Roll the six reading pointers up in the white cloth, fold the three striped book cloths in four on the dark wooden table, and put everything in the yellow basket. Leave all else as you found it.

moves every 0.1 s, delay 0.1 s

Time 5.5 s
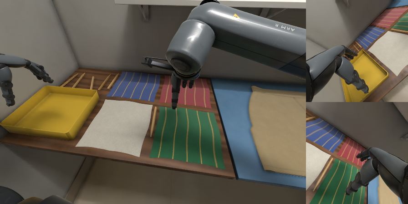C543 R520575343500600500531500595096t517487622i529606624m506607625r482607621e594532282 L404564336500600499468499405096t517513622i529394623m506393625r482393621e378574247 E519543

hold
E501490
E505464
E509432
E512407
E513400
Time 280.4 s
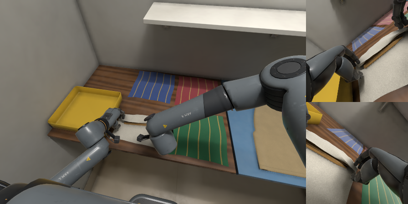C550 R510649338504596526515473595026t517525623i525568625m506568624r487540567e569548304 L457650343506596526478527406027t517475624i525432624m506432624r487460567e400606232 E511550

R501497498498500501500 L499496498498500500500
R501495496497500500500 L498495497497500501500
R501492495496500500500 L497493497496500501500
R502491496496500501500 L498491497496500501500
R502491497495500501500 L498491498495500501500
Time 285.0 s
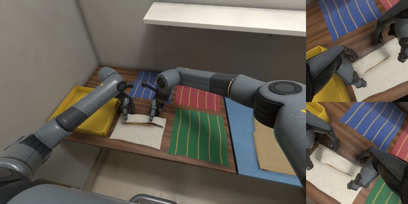C550 R497644349473577442507562578077t517499623i528593625m506594624r487540567e572561301 L467646351511577437487439422078t517500624i528406624m506406625r487460567e408601287 E511550

hold
R503499500 L502500501500500501500
R507498500 L505500501
R512496499 L509500501500501502500
R515496498 L511500501500502503500
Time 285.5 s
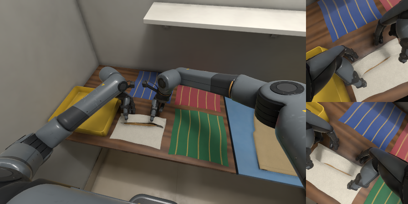C550 R499644348473577442507562578077t517499623i528593625m506594624r487540567e573561301 L468646352511577438488439422078t517500624i528406624m506406625r487460567e409601287 E511550

R517495497 L512499501500502504500
R517495497 L513499499500502504500
R517495497 L512500498501502503500
R517495496 L511501497501503503500
R517495496 L512501496500503503500
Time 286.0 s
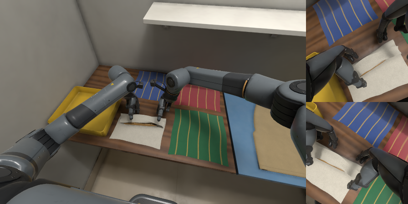C550 R507642347473577442507562578077t517499623i528593625m506594624r487540567e581558299 L474646352503578438489438422078t517500624i528406624m506406625r487460567e413601291 E511550

R516495497 L511500496500502502500
R512496497 L508500497501501502500
R508497498 L506501496
L503500496500501500500
R501499500 L500500497
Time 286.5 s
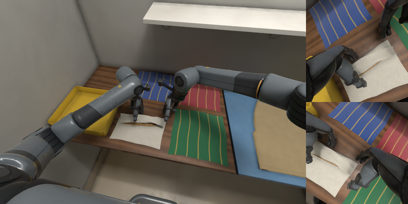C550 R514640346473577442507562578077t517499623i528593625m506594624r487540567e588556296 L478646350498579438489438422078t517500624i528406624m506406625r487460567e416601293 E511550

L499500497
L500500497
L500498498
L500496499
L500495499
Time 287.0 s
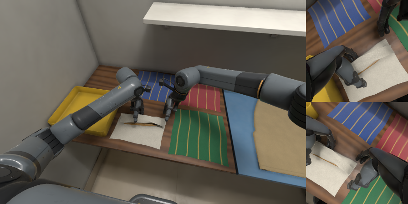C550 R515639346473577442507562578077t517499623i528593625m506594624r487540567e588556296 L479646349498579438488438422078t517500624i528406624m506406625r487460567e415602292 E511550

L500495498
L500495498
L499496498
L499496498
L500496498
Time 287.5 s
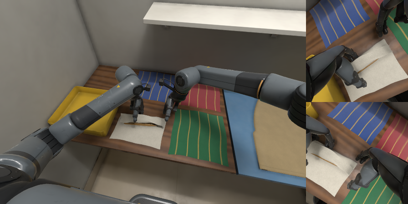C550 R515639346473577442507562578077t517499623i528593625m506594624r487540567e588556296 L478643348498579438488438422078t517500624i528406624m506406625r487460567e415601292 E511550

L500496497
L499497497
L499497497
L499497497
L499497496
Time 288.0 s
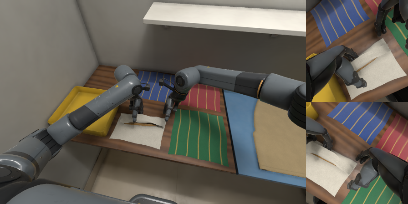C550 R515639346473577442507562578077t517499623i528593625m506594624r487540567e588556296 L478642346498579438488438422078t517500624i528406624m506406625r487460567e414601292 E511550

L499497496
L499498496
L499498496
L499498496
L500498496
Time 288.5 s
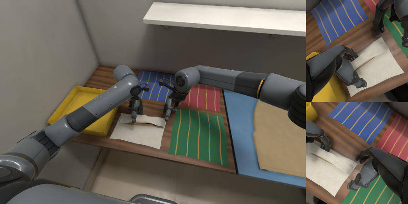C550 R515639346473577442507562578077t517499623i528593625m506594624r487540567e588556296 L478640344498579438488438422078t517500624i528406624m506406625r487460567e413601291 E511550

L500498497
L500498497
hold
hold
hold
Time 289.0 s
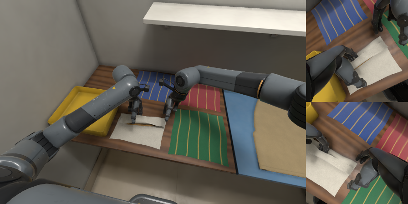C550 R515639346473577442507562578077t517499623i528593625m506594624r487540567e588556296 L478639343498579438488438422078t517500624i528406624m506406625r487460567e412602290 E511550

hold
L499500499501500500500
L499499497502500500500
L499499496502500500500
L499499495502500500500
L499499495503500500500
L498498494504500500500
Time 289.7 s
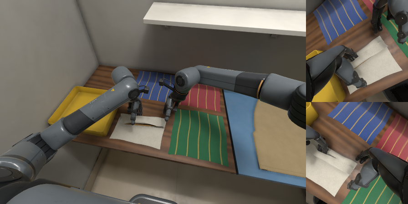C550 R515639346473577442507562578077t517499623i528593625m506594624r487540567e588556296 L477639341498580440488441420078t517500624i528406624m506406625r487460567e411602288 E511550

L498498493504500499500
L499499493505500499500
L499500493505500499500
L499501492505500500500
L499500492505500500500
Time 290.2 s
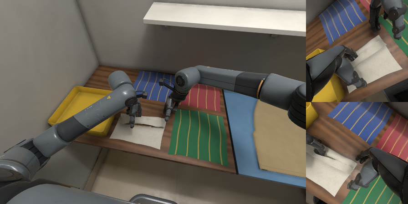C550 R515639346473577442507562578077t517499623i528593625m506594624r487540567e588556296 L477639338499585448487448416078t517500624i528406624m506406625r487460567e407602283 E511550

L499500492504500499500
L499500492504500499500
L499500493505500499500
L498501492505500499500
L499502492504500499500
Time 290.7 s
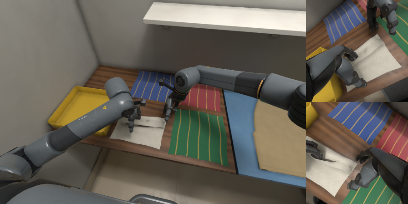C550 R515639346473577442507562578077t517499623i528593625m506594624r487540567e588556296 L476639334500590456487456411078t517500624i528406624m506406625r487460567e403603277 E511550

L499503492504500500500
L499503492504500500500
L499503492504500499500e491497490
L499504492504500499500
L499504492504500499500
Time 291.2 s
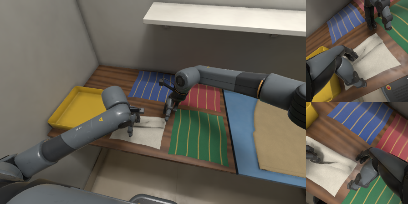C550 R515639346473577442507562578077t517499623i528593625m506594624r487540567e588556296 L476641330501593463486464408078t517500624i528406624m506406625r487460567e399602272 E511550

L499505492504500499500
L499506492504499500500
L499506493504499500500
L499506493503500499500
L499506493502500499500
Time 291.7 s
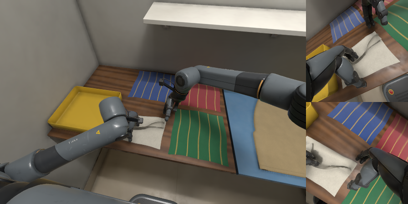C550 R515639346473577442507562578077t517499623i528593625m506594624r487540567e588556296 L475644326502596470486471405078t517500624i528406624m506406625r487460567e397602265 E511550

L499506494502500500500
L499505495
L499505496
L499504497
hold
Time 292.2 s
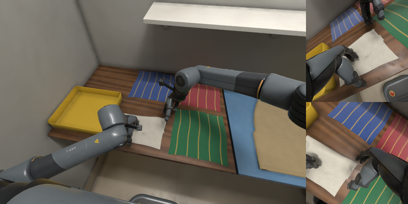C550 R515639346473577442507562578077t517499623i528593625m506594624r487540567e588556296 L475647323502596473486474405078t517500624i528406624m506406625r487460567e395602261 E511550

L500501499
hold
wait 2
R499500498501500499500t500506500i499495500m500494500 L499500500501500499500t500495500i499507500m500506500
R498500496503500499500t500512500i499489500m500489500 L497499500t500490500i499512500m500511500
R497500494505500498500t500512500i499488500m500488500 L495498501502500499500t500489500i499513500m500512500
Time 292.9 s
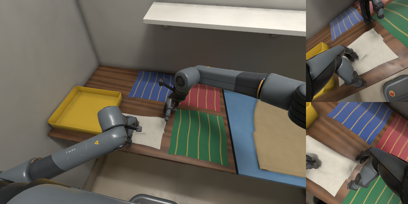C550 R515639345473577442508561579076t517500624i528593625m506593625r487540567e588556296 L474647323503596474486474404076t517500624i528407624m506407625r487460567e395602260 E511550

R495499492506501498500t500512500i499489500m500488500 L495498502503500499500t500489500i499513500m500512500
R493499489508501498500t500502500i500499500m500499500 L493498502503500499500t500490500i499512500m500512500
R492499487510500497500t500510499i500496499m500495499r500500498e502483500 L491498502503500499500t500490500i499512500m500512500
R491500485510500497500t500501500i500496500m500497500r500501500e498482502 L490498502504500499500t500491500i500505500m500505500
R490500486510500497500t500503500r500500501e497484502 L491499503504500498500t500491500i500504500m500505500
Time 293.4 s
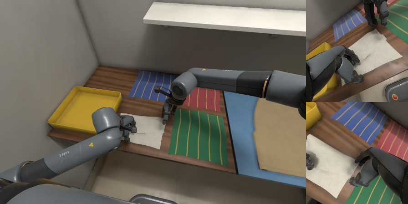C550 R512640341476585453510550586050t517514623i527580625m506580624r487540567e589550296 L471647324504597478485479403040t517483624i526428625m506426625r487460567e392599257 E511550

R489501485510501496500t500506500i500496500m500496500r500501500e494486503 L492500503504500498500t500498500r500500499
R489501484511501496500t500501500i500499500m500499500r500499500 L492500503505500499500t501491498i499508499m500508498r500500497
R489502483510500496500 L491501503505500499500t500499500i500500501m500501500r500500499
R488502483509500496500i500501500 L492501503505500498500t501490498i500503499m500504499r500500499
R487504483510501496500 L492502503505500499500t500501501i500497501m500498501r500500502e495492490
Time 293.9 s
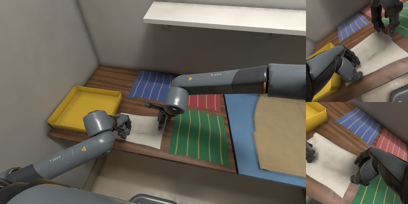C550 R507640333481594471514531594040t517519623i526575625m506575624r487540566e586542298 L466646326507599486484487402022t517473623i525435624m506434624r487460565e388596251 E511550

R487505483510501497500r500501500 L492503503505500499500i500499500
R487506484510501497500 L493504503505500499500
R488508485510501496500 L493504502505500499500i500499500
R489509488509501497500 L494504502504500498500
R491510491508500497500 L495505501504500499500
